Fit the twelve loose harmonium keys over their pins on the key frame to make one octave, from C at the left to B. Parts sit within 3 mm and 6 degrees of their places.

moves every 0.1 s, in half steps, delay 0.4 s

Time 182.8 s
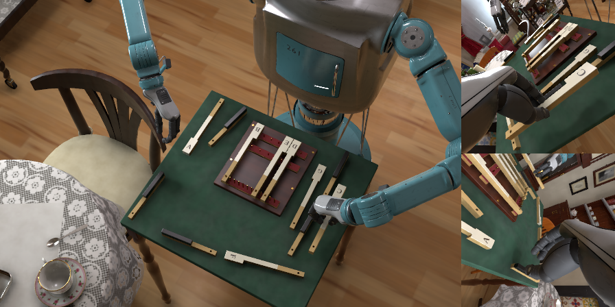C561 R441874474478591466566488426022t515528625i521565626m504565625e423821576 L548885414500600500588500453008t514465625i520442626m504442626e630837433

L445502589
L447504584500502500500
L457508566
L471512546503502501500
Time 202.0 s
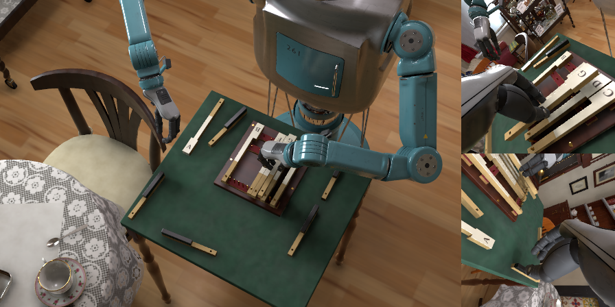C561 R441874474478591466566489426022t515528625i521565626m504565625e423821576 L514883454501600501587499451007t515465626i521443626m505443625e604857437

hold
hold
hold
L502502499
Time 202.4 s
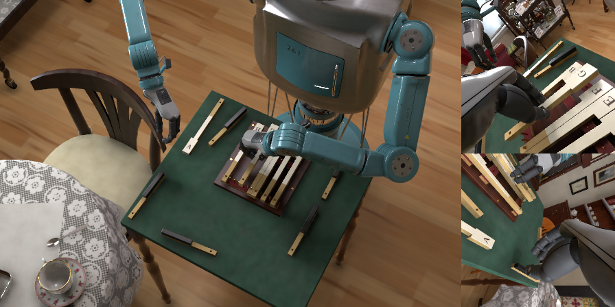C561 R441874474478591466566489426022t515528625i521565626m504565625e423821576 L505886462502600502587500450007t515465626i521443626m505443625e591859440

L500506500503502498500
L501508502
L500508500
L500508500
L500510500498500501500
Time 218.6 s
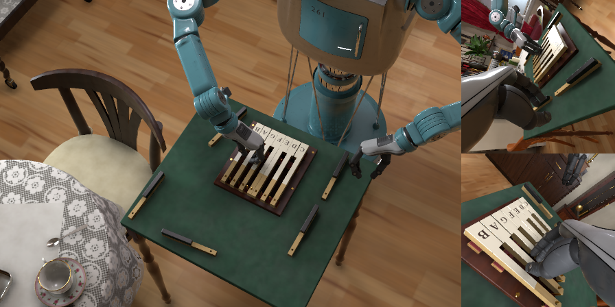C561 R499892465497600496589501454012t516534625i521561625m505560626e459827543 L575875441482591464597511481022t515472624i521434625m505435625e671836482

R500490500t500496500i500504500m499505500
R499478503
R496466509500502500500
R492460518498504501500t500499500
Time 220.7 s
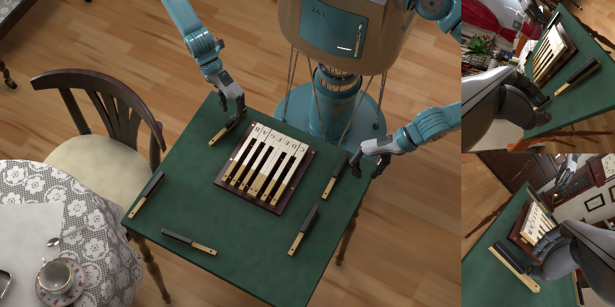C561 R486886499493597476575490435022t515528624i521566625m504565626e440819585 L575875441482591464597511481022t515472624i521434625m505435625e671836482

R498540492522500494500
R500526496
R500514500
hold
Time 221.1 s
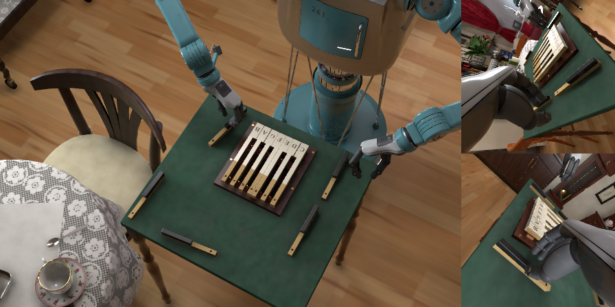C561 R485892497498600493574497433022t515528624i521566625m504565626e441821578 L575875441482591464597511481022t515472624i521434625m505435625e671836482

hold
hold
Rt500508500i500491500m500492500
hold
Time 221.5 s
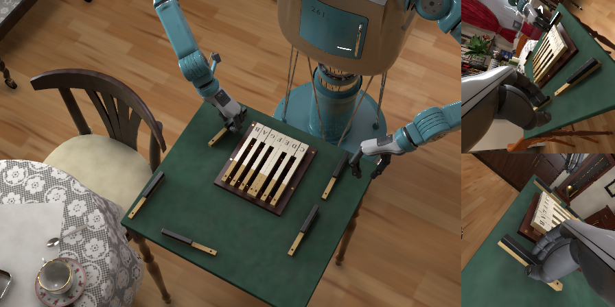C561 R485898497500600500574500433022t515528624i521566625m504565626e442824573 L575875441482591464597511481022t515472624i521434625m505435625e671836482

Rt500507500i500493500
Rt500504500i500497500
Rt500506500i500496500m501497499
Rt500508499i500495499m501495498
R500500500t500510497i500493498m501494497
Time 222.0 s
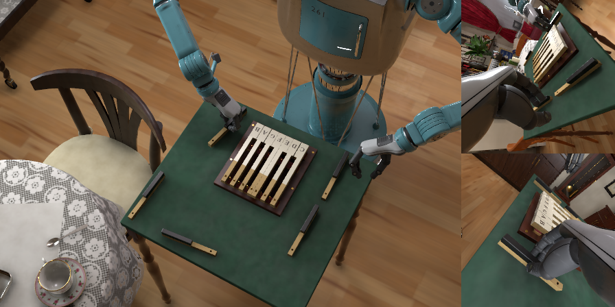C561 R485898497499600500574500433010t515534625i521559626m504559626e442824573 L575875441482591464597511481022t515472624i521434625m505435625e671836482

Rt501512496i500493497m501493496
Rt501512495i499492496m500492495
Ri499493497
hold
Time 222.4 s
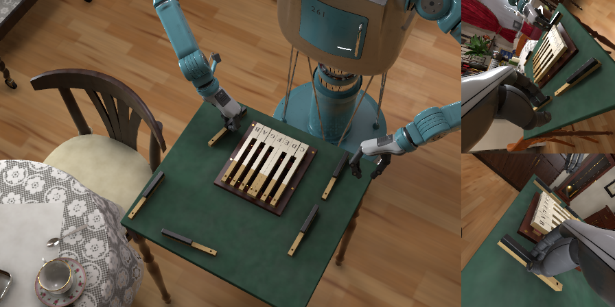C561 R485897497499600500574500433009t515535626i521558626m504558626e442824573 L575875441482591464597511481022t515472624i521434625m505435625e671836482

hold
R500480500
R501458497
R503432489500498500500e496466498
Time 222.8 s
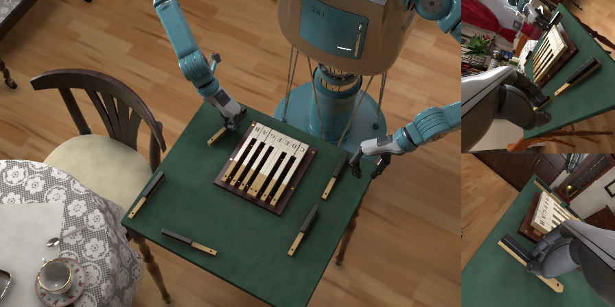C561 R485897497499600500574500433008t515534625i521557625m504556624e442824573 L575875441482591464597511481022t515472624i521434625m505435625e671836482

R510422478502494499500e501460481
R522438455503490501500
R533466430503486501500
R540488413503484501500
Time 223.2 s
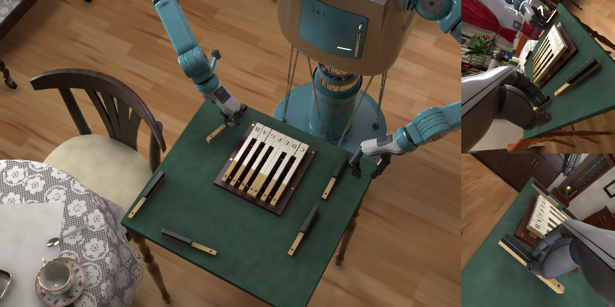C561 R485892496499600500574500433008t515534625i521557625m504556624e442822574 L575875441482591464597511481022t515472624i521434625m505435625e671836482

R545496405504482502500
R545500405504480502500
R542504409501482502500
R532510428501486502500e566512427
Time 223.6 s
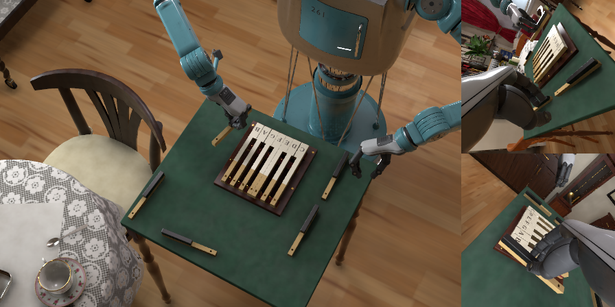C561 R490881485499600501580501440008t515534625i521557625m504556624e444817565 L575875441482591463597511481022t515472624i521434625m505435625e671836482

R522514450501492502500e552508449
R510512473498496501500
R504510491
R499506498
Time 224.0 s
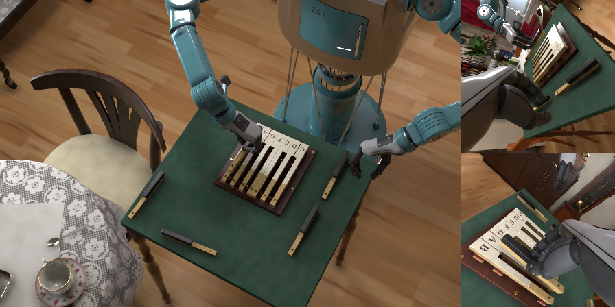C561 R499881466498600504587504451008t515534625i521557625m504556624e457820543 L575875441482591464598511481022t515472624i521434625m505435625e671836482

hold
hold
hold
R500502500502498499500
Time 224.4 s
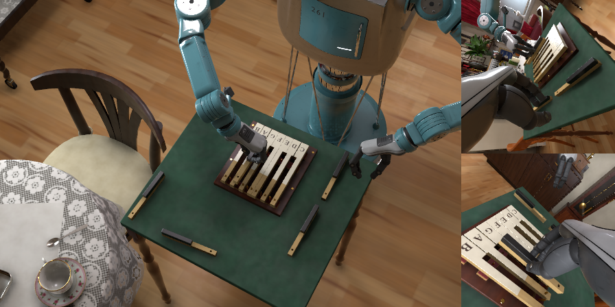C561 R501884461498600504588504453008t515534625i521557625m504556624e464822536 L575875441482591464597511481022t515472624i521434625m505435625e671836482

R498506501503496498500
R500508500505496497500
R499508498
R499508498503500498500
R499510498
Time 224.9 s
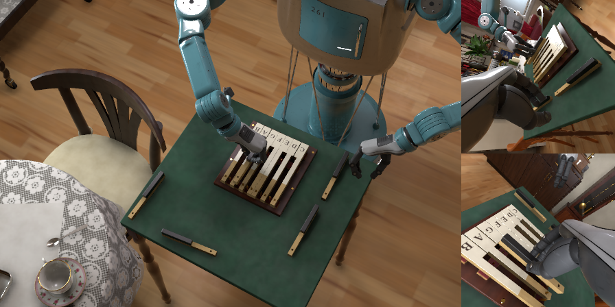C561 R501884461498600504589504454008t515534625i521557625m504556624e465822536 L575875441482591464597511481022t515472624i521434625m505435625e671836482

R499510498502500499500
R499510498502500499500
R500510500
R500510500
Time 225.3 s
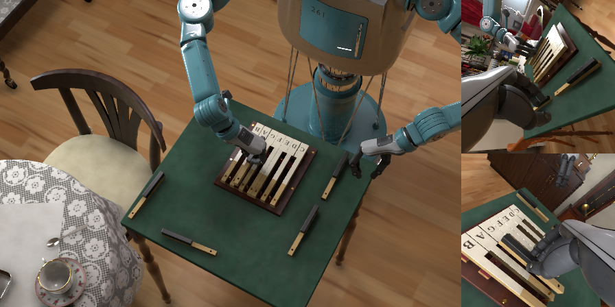C561 R501886461499600507589504455008t515534625i521557625m504556624e467824534 L575875441482591464597511481022t515472624i521434625m505435625e671836482

R500510500498500501500
R501510502497500502500
R499510503
R498508501497500502500
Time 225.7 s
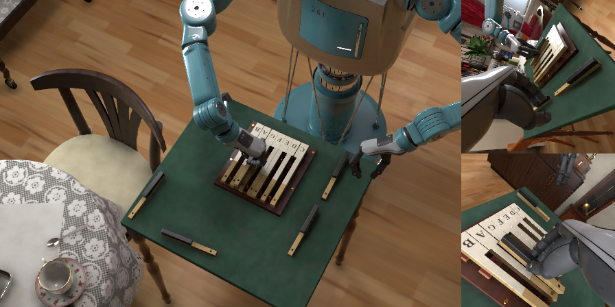C561 R501888461500600508589503455008t515534625i521557625m504556624e468826534 L575875441482591464597511481022t515472624i521434625m505435625e671836482

R500506500
hold
hold
hold
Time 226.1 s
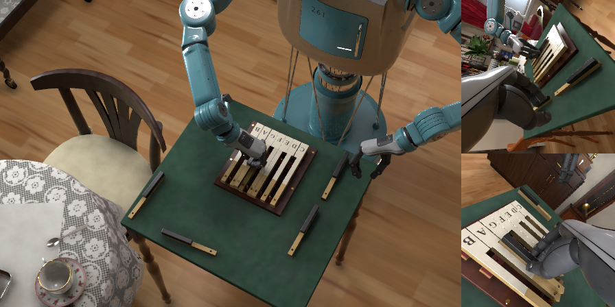C561 R501890461499600506589504455008t515534625i521557625m504556624e467827534 L575875441482591464597511481022t515472624i521434625m505435625e671836482

Rt499491500i500509500m500508500
Rt499487499m500510499
Rt499484498i499509499m500510498
Rt500495500i500503500m500504500
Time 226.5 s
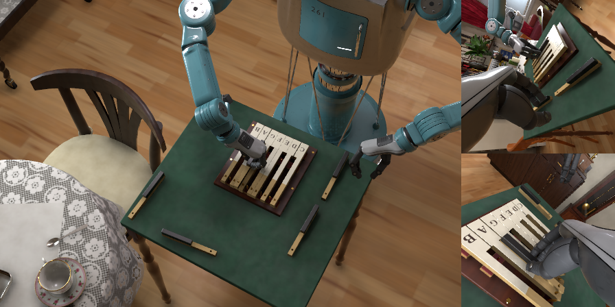C561 R501891461499600505589504455008t515534625i521557625m504556624e467827535 L575875441482591464597511481022t515472624i521434625m505435625e671836482

Rt500504501i500498501m500498502
Rt501508501m500495503
Rt501507500i500497500
Rt500504500
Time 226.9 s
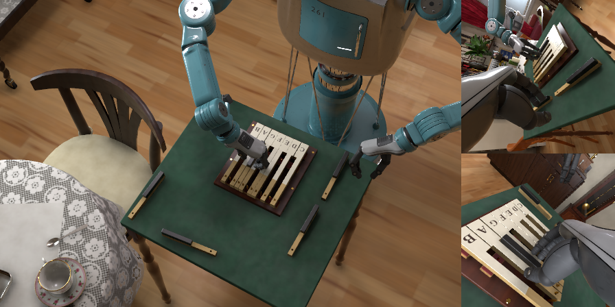C561 R501891461499600505589504455029t514521623i521566625m504566622e467827535 L575875441482591464597511481022t515472624i521434625m505435625e671836482

hold
Rt500501500
hold
hold
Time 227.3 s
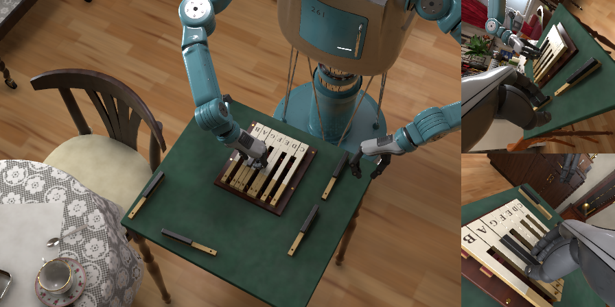C561 R501891461499600505589504455019t515528624i521563625m504562625e467827535 L575875441482591464597511481022t515472624i521434625m505435625e671836482

R500492500t500498500i500503500m500504500 L493504508500504500500
R498482501 L483508519499510498500
R495468507498502501500 L470518536498520497500
R487460517497504502500e467466523 L459528549498528497500
R465464536490508506500 L451536558498532497500
R448474558486514508500 L452540557498530497500
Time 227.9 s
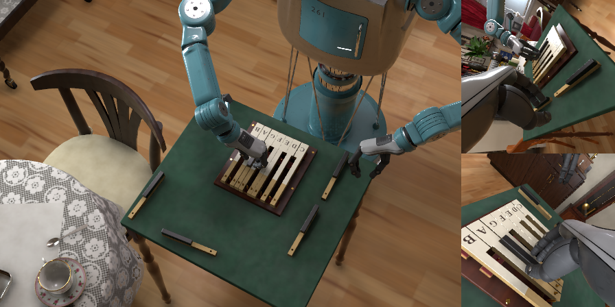C561 R501890461499600505589504455019t515529624i521564625m504563625e467827535 L574876442482591464597511479022t515472624i521434625m505435625e671836482

R436480576482518508500 L463534544498524497500
R427482586477520509500 L478524529499516498500
R426482589475520510500e434474633 L490512515
R427484590477520509500e451478635
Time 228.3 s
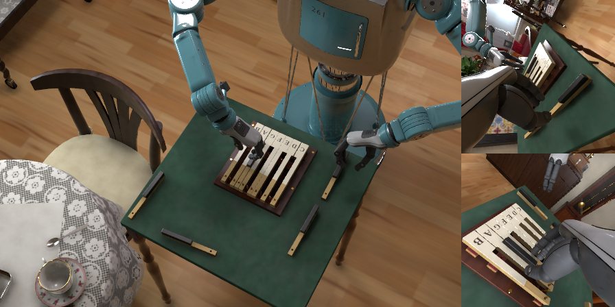C561 R496883466495600500587504451022t515528624i521565625m504565625e460821540 L566882452477591467591508460022t515472624i521434625m505435625e665843480

R426484589478520506500e464486638
R426486589478520506500
R429488585478518506500
R435486575478516506500
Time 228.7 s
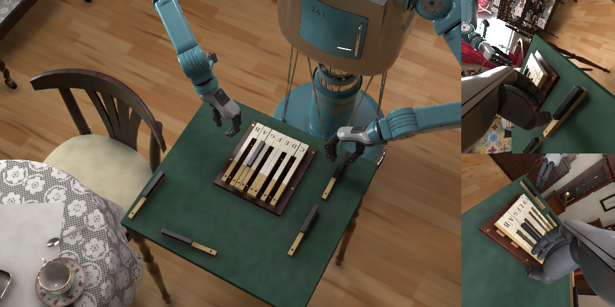C561 R483879481488598487580502440022t515528624i521565625m504565625e444815565 L561886458475591468587507451022t515472624i521434625m505435625e661848479

R453490555483512503500
R472496535491508501500
R486500515
hold
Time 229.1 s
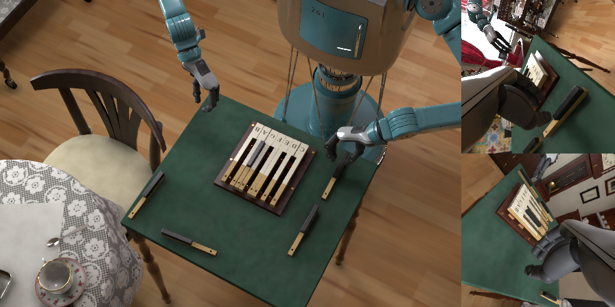C561 R466875501480594471570493429022t515528624i521565625m504565625e439814595 L561886458475591468587507451022t515472624i521434625m505435625e661848479

hold
hold
hold
hold
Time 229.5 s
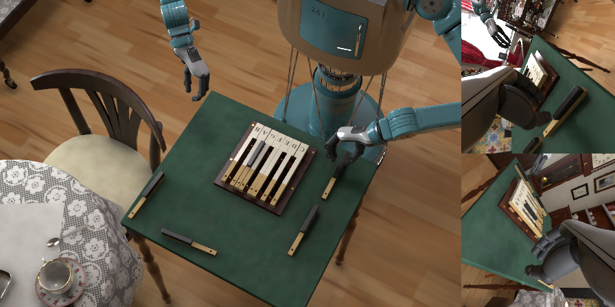C561 R460874508478591466566489426022t515528624i521565625m504565625e441815608 L561886458475591468587507452022t515472624i521434625m505435625e661848479

hold
L497500499
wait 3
L498512492515500487500
L494524485533500474500
L489538481543500466500
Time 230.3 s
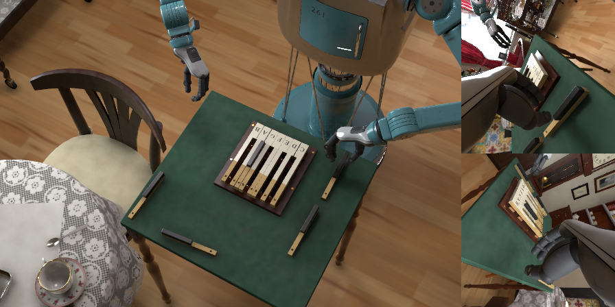C561 R460874507478591466566489426022t515528624i521565625m504565625e441815608 L561886458475591468587507452022t515472624i521434625m505435625e661848479

L490546483545502465500
R500500500498500501500 L494540490530502476500
L497526495
L502514499
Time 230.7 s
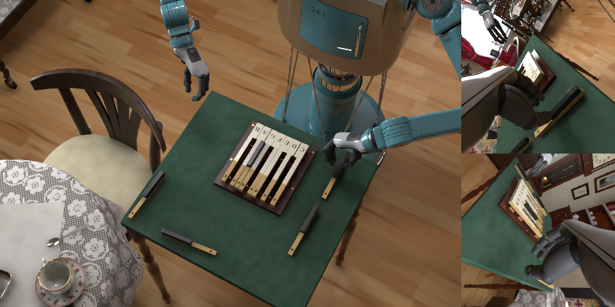C561 R460874507478591466566489426022t515528624i521565625m504565625e441815608 L561890456486597482588504452022t515472624i521434625m505435625e655850476

L500504500500498500500
hold
R498500501 L500500500500500500500
L500500500
